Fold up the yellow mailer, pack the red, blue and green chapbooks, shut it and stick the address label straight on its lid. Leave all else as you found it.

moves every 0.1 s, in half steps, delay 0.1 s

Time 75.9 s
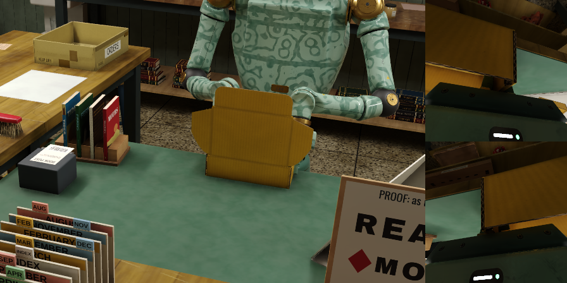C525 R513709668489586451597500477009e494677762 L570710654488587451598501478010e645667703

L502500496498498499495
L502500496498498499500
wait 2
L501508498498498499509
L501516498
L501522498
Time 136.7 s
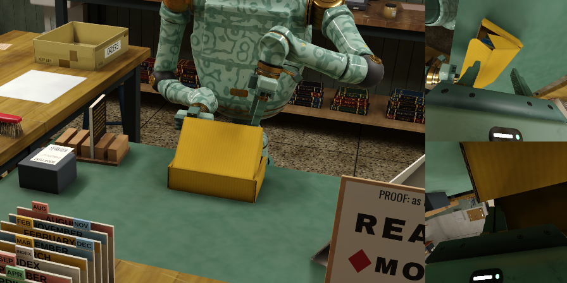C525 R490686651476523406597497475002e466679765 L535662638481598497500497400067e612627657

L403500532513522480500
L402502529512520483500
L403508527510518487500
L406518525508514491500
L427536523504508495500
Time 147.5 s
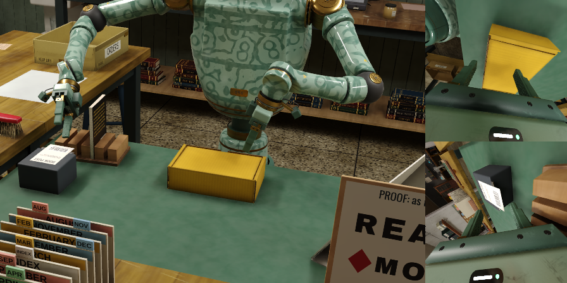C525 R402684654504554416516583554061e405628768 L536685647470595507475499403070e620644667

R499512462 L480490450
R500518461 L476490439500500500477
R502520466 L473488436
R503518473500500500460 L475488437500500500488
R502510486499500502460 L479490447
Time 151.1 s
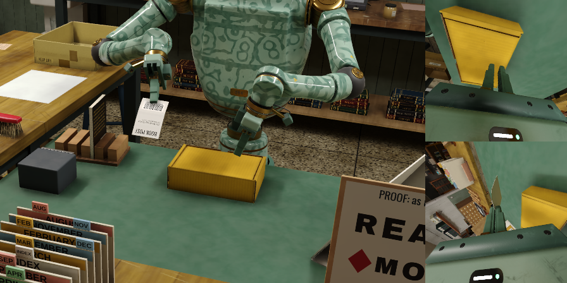C525 R472655643505556417514582556000e420649739 L527682626470595508475500403010e604638660

R598538499
R598542501
R598542501
R593542501
R586540503
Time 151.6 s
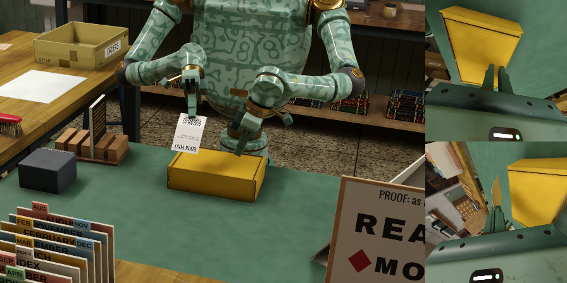C525 R498665643505555417514582556000e440663729 L527682626470595508475500403010e604638660

R568534504
R547524503
R523512501
hold
hold
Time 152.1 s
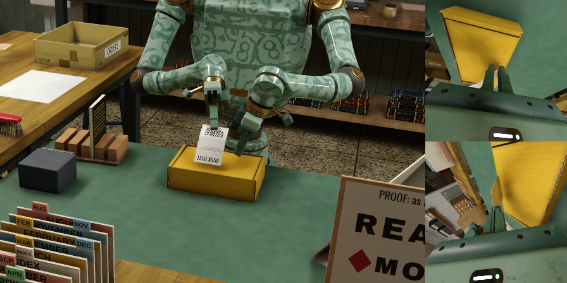C525 R512672643505555417514582556000e453668727 L527682626470595508475500403010e604638660

hold
hold
R504510502
R506524501
R505530504
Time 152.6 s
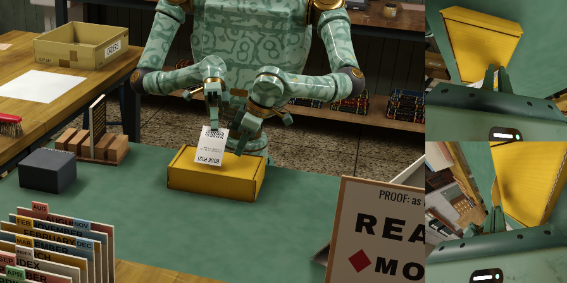C525 R512673643505555417514582556000e453668728 L527682626470595508475500403010e604638660

R503530508496500500500 L497498501
R503530514490500502500 L479500504
R504528517488500503500 L456504507
R504528517485500504500 L437510510
R504530517483500504500 L429518513
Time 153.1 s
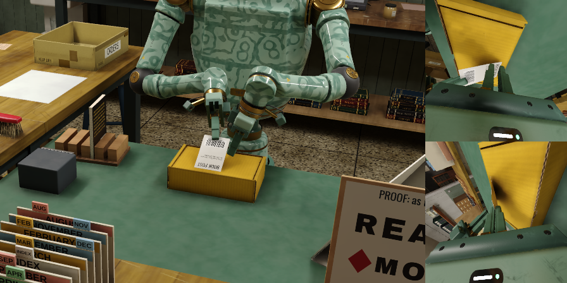C525 R513681646504549413513586549000e452670732 L521683626470595508475500403010e600638660

R504526515483498504500 L432528521
R503524512485498504500e490502513 L440534522
R501524507485500504500e493502510 L457538518
R500522504485500504500 L476538511
R502512505490500502500 L491534505
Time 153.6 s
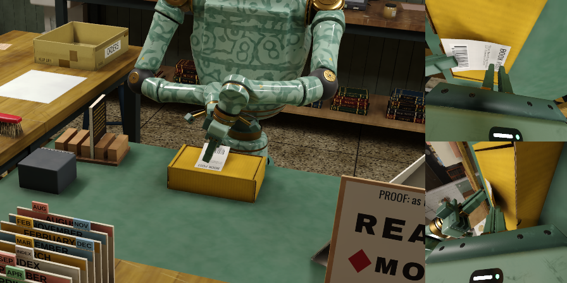C525 R513689649503535406509593535000e450671738 L506693631470595508475500403010e585642663

R503502503496500500514 L499528502
R502496501 L499514502
R495494502
R476492511
R453490523502500501505
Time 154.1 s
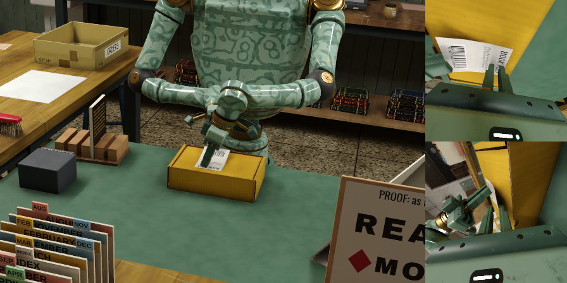C525 R513689650503533406509594533014e450671738 L505695631470595507475499403010e584643663

R437486529
R431482529500500500509e434470532 L501512503501500498504
R431474529e432464531 L501498507
R433464529503500499508e436462531 L503484514500500500510
R441452529e441460529 L508476532
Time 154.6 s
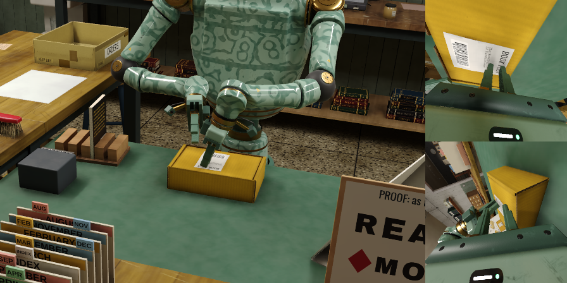C525 R496684658503534406508594534036e434665747 L505694632471595507475499403025e584643663

R452448529503500499504e450460524 L514478548502500501503e531512505
R466452522e464468517 L515490555
R478464515502502501500e478478510 L513502549
R489480506e490490502 L509514534
R497492503500500500500e497496501 L505522518
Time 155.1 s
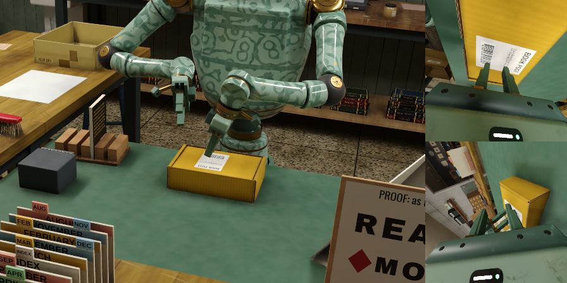C525 R486672664503536407509593536040e423656752 L509691644470595507475499403028e592646664

L501524507
L499520502
L500512500
hold
hold
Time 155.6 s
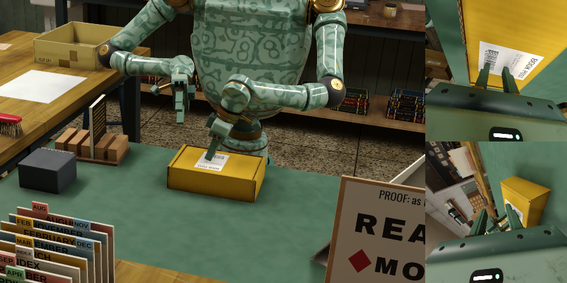C525 R486672664503536407509593536040e422655753 L509695645470595507475499403027e593648666

L502512501501500498500
hold
R499500497
R500502496
hold
hold
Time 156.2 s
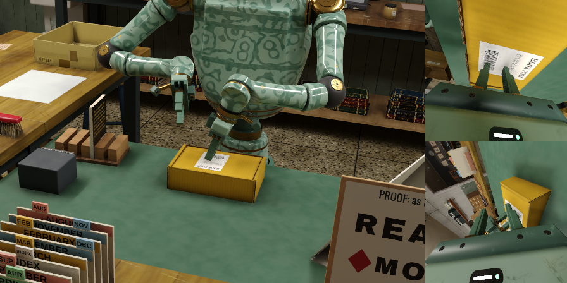C525 R486672663503536407509593536040e422655752 L509695645470595507475499403028e593648666

hold
L500490500
L502468501503500499505
R500498500 L506436501
L518420499500500500503
L539422495
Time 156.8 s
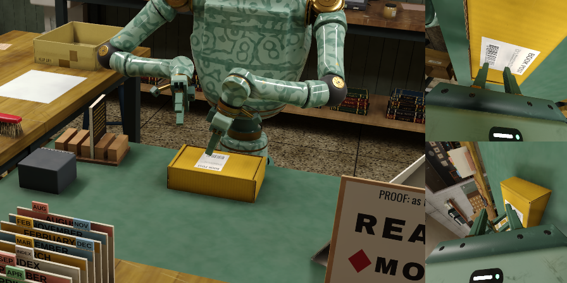C525 R486672663503536407509593536040e422655752 L510686645470595507475500403036e595643662

L560434491500500500504
L577450488
L584462487500500500503
L587472486e571486507
L584482487
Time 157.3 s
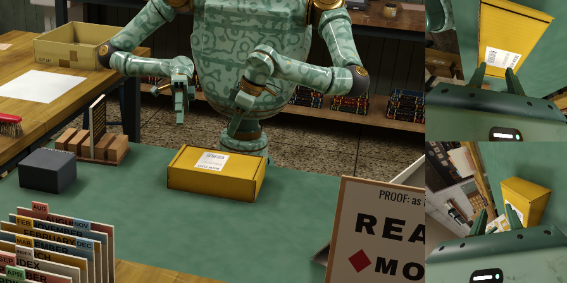C525 R486672663503536407509593536040e422655752 L526672642470595506476499403043e609636660

L568490488
L549494493
L525498498
L507500499501500498503
L500500500
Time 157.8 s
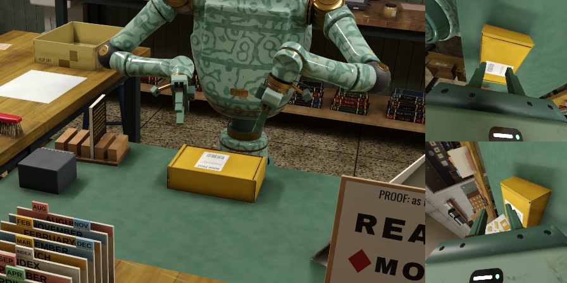C525 R486672663503536407509593536040e422655752 L541670640470595507476499403043e622634663

hold
hold
hold
hold
hold
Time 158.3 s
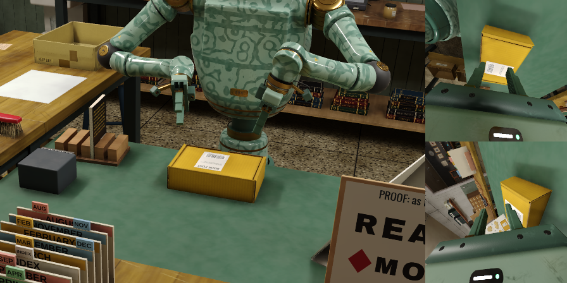C525 R486672663503536407509593536040e422655752 L541670640470595507476499403046e622634663

hold
hold
hold
hold
hold
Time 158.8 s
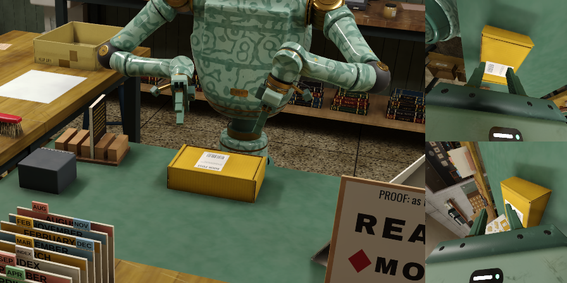C525 R486672663503536407509593536040e422655752 L541670640470595507476499403046e622634663

done
